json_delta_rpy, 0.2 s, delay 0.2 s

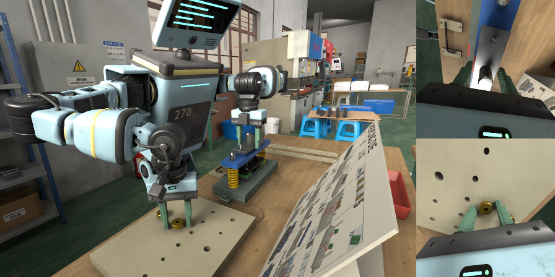R 427 -387 41, 0 0 -100, -71 -71 0, 44. L 419 -33 143, 0 1 -100, 100 7 1, 57. Base. Camera 784 -653 377, -64 71 -28, 75 66 -6

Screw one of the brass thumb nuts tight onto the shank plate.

{"right": {"grip": 0.03}}
